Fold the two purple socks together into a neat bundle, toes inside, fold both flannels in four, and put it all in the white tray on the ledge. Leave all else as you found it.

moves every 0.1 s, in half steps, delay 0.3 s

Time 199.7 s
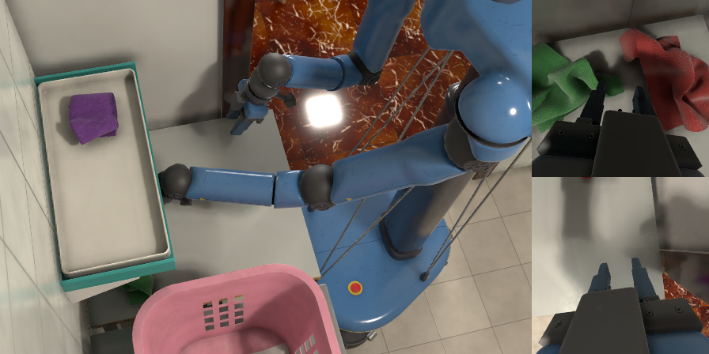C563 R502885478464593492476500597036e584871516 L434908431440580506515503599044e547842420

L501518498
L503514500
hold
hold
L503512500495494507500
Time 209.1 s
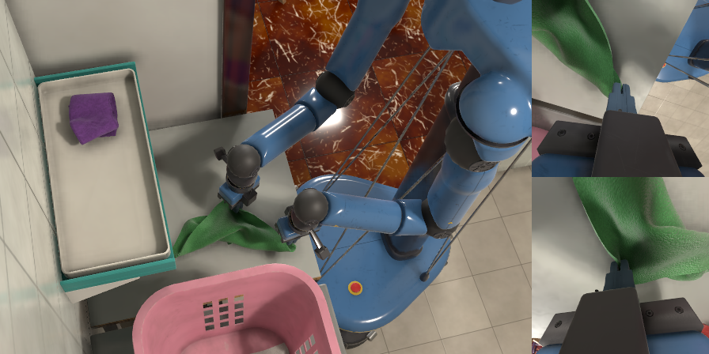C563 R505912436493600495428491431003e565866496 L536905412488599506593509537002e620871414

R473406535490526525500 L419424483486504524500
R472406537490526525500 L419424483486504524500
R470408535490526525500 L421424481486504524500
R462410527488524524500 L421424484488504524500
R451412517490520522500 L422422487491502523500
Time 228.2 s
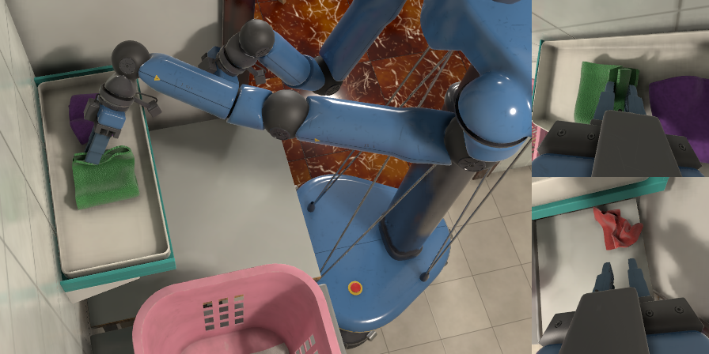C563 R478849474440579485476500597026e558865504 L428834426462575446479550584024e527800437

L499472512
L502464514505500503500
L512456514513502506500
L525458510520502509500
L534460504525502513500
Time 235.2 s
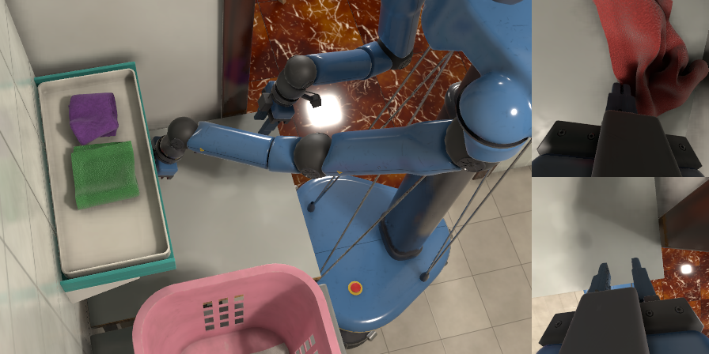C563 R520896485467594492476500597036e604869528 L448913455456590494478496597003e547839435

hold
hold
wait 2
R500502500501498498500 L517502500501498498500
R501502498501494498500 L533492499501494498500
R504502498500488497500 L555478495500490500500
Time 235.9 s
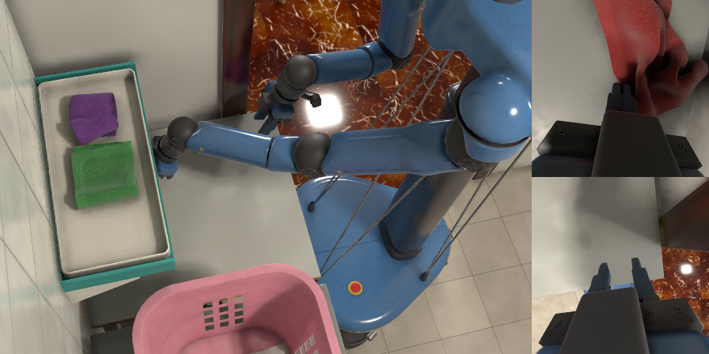C563 R520896485467594492476500597036e604869528 L448913455456590494478496598003e547839435

R506504499501484496500 L572466492500488500500
R507504497502482497500 L580466487501484498500
R508504496502478497500 L579470485504480498500
R505506496503472495500 L577482481508474499500
R502506494505470493500 L570494476511470498500
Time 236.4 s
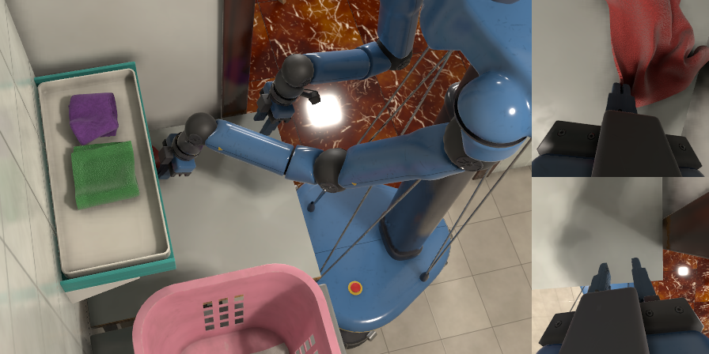C563 R521897485470595489467500594036e604869528 L460908454457590492471495595003e559852432

R503504492505468493500 L567500474512468496500
R504504491503468495500 L567500474514466498500
R505504493505468496500 L568502472514466498500
R505504493506466495500 L567502474514468498500
R505502493505466493500 L566500475514468498500
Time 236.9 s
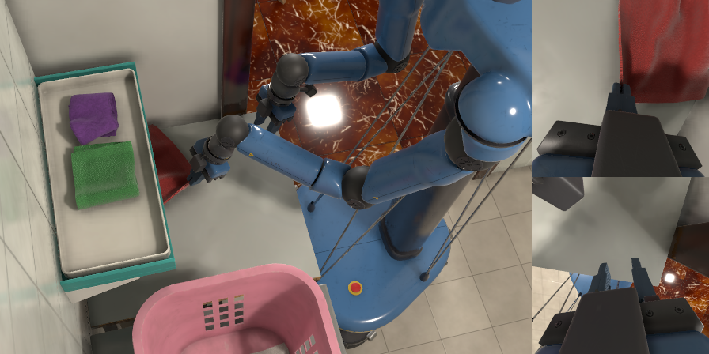C563 R522899483479597485440499580036e601870526 L482905447461592490445486582003e579864426

R505504493503468495500 L564502474514466498500
R505504493505468496500 L564502472514466498500
R504504491505468496500 L565502470514468498500
R506504485505466496500 L563504466512468496500
R507504480507466497500 L561506462512468496500
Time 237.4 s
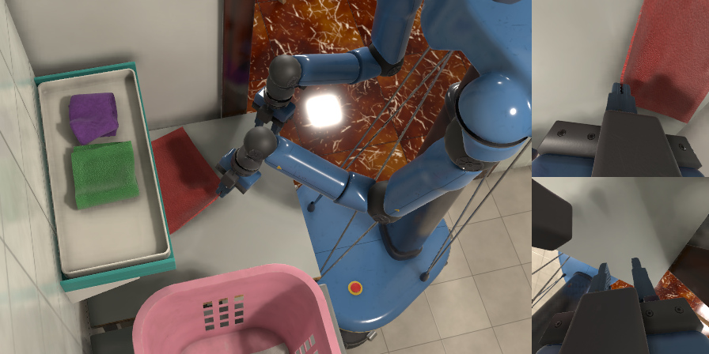C563 R523900481488598485418499557036e597871523 L500905440466593491422477558003e594869420

R506502477506466499500 L560506459511470495500
R507502476504466501500 L560506456510470497500
R507502476505466503500 L560506456510468497500
R507502476505466503500 L560506456510468497500
R504504476505466503500 L560506456510468497500
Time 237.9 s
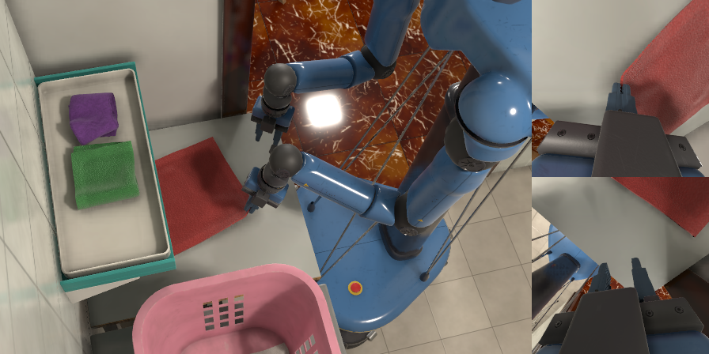C563 R525901476495599487404498527036e592871522 L517907430471595492408474531003e609871414

R504504476504466505500 L560506456511468495500
R506502475504466505500 L560506456511470495500
R506502477505468503500 L558506460508470496500
R505502482503474502500 L546504469507476497500
R504502488500482503500 L530502477504484498500
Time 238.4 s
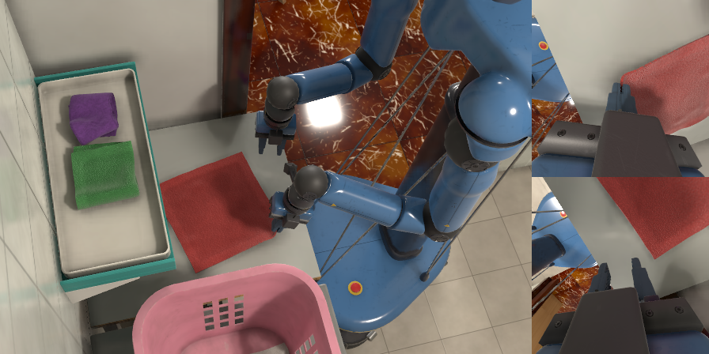C563 R527902469494599490400493495036e590871520 L534908418476597494403476500003e625870412

R500502493499490502500 L516502487503490500500
hold
R500500500500500500500
hold
hold
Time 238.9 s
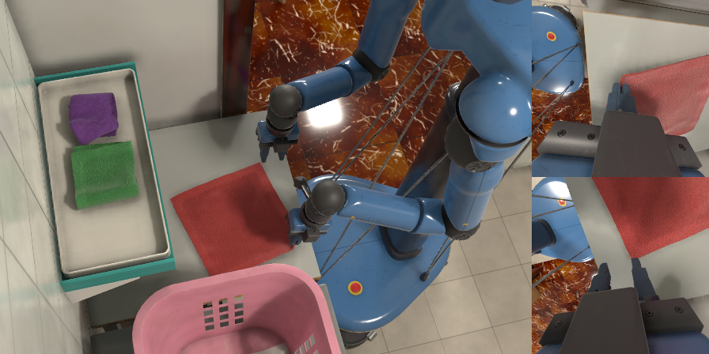C563 R527902466494599490402492480036e589871520 L542909412478597495404477485003e633869413

R496502499503496500500
R490508498503490500500
R481518496506484499500
R472528495509476501500
R472532495509476501500
R476532496507480500500
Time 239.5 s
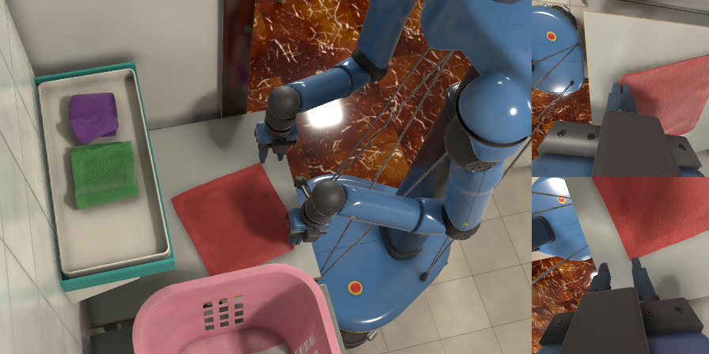C563 R526904466495600492404493475036e587871518 L541909412478597495404477486003e633869413

R485532497504486501500
R494532498
R498526499500498500500
R500516500
R500508500
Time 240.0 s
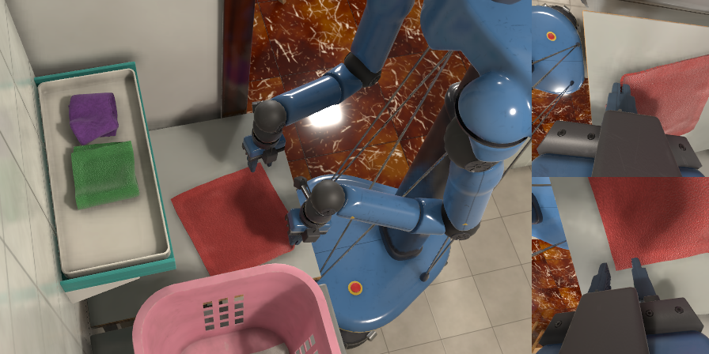C563 R520912464495600498409495458036e583871515 L541909412478597495404477486003e633869413

hold
hold
R498506499501500498464
R496506499
R492504497
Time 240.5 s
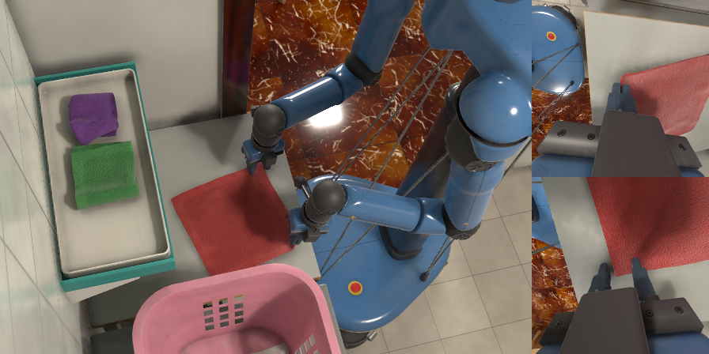C563 R520915464495600497410494457035e584871516 L542909412478597495404477486003e633869413

R491506496
R491506496
R492506497
R494506498
R494506498
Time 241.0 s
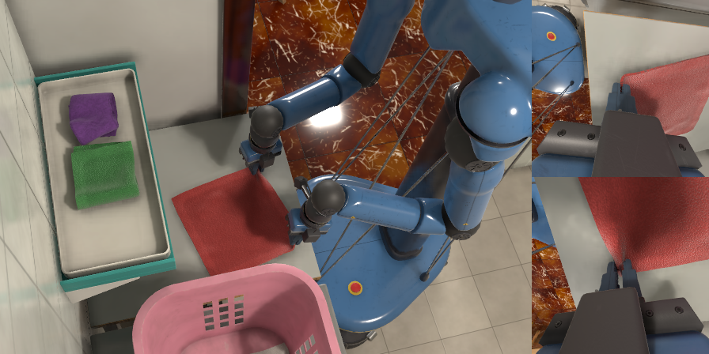C563 R518915463494600497410494457006e582871514 L541909412478597495404477486003e633869413

hold
L498500499
R497506500
hold
R497504500 L498498499
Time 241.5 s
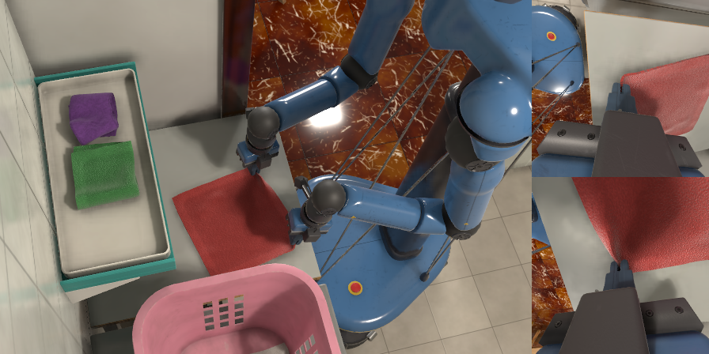C563 R517915462495600498410495457003e581871513 L542909412478597495404477486003e633869413

R491492496499500504500 L491492496
R481476492499500512500 L480486491
R466454486497500518500 L464476485
R455436481496500519500 L452466478500498497500
R446440477 L442466471500500493500
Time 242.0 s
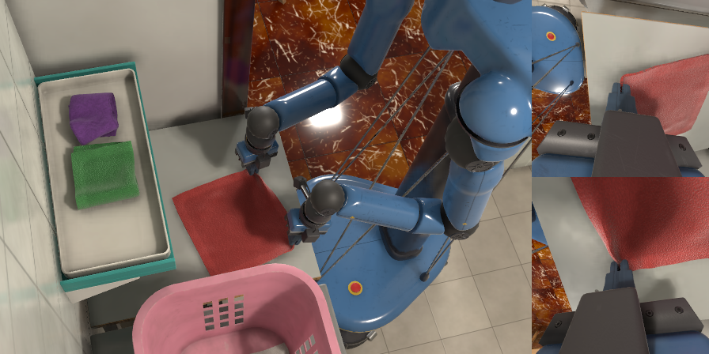C563 R515914462493600497410492457003e580871513 L540908412478597495404477486003e632869413

R437454471502500501500 L434472469501500491500
R430472468503500492500 L426480466502498490500
R428486467504500488500 L422490465502498490500
R430504468502500487500 L422504465505500486500
R431518469501500491500 L426518466505500482500
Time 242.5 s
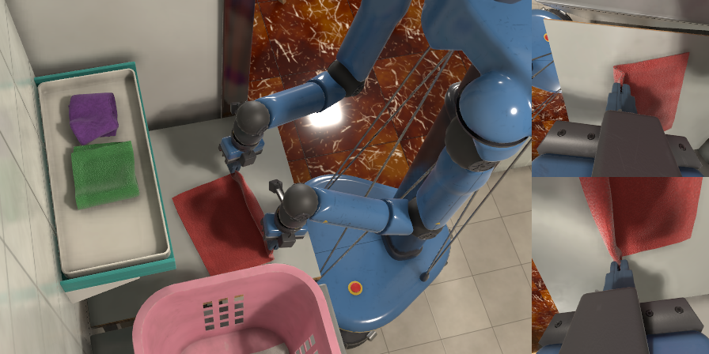C563 R499899455485599497411485457003e567868503 L523900404484599496403483485003e607871413

R436526472502500494500 L434526469505500479500
R442530474502500494500 L441530473503500478500
R448534476500500493500 L448532476504500481500
R456534479500500493500 L454532478503500485500
R467526484501500496500 L467526484502500490500
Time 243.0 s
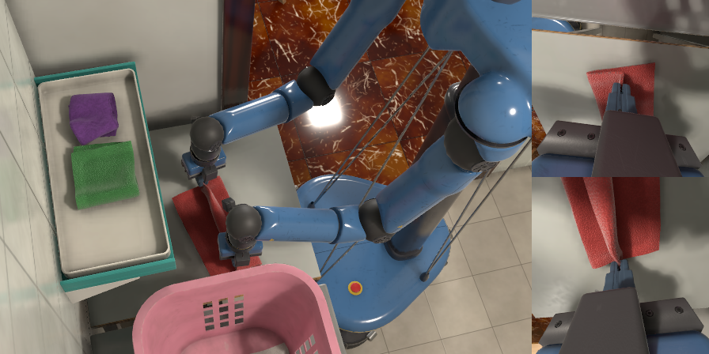C563 R481904446495600499410495457003e549859492 L504905395501600501401502485003e579865408

R480516491501500498500 L480516491
R491508496 L492506494
R500500500500500500500 L501500498500500500500
L502498501
hold
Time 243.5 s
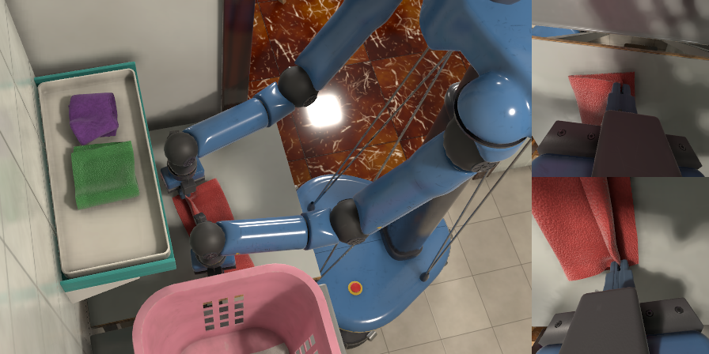C563 R472911442499600500410499457003e540852487 L496911390510599503402510485003e568859405

hold
hold
R500500500501500498500
hold
hold
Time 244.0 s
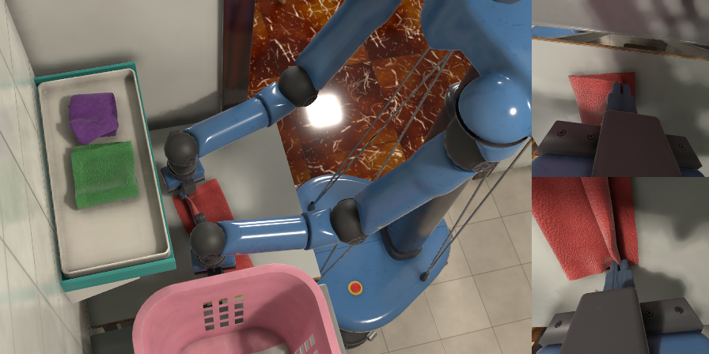C563 R473911442499600500410499457003e540852487 L496911391510599503402510485003e568859405

L507496500
L514492500
L522494500
L526498501
L523502502500500497500
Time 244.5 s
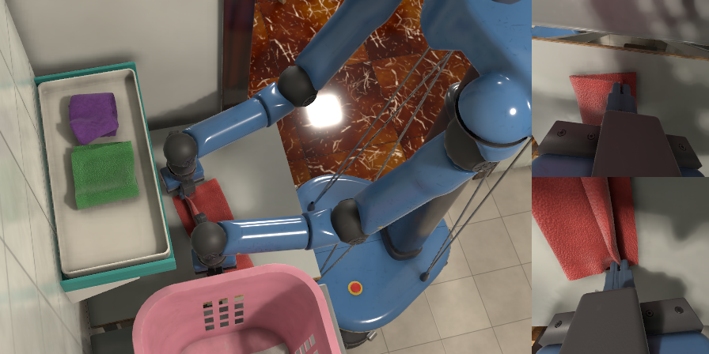C563 R473911442499600500410500457003e540851487 L497910391509600503402510485003e569860405

L517506500
L508504499
L503502500
hold
hold
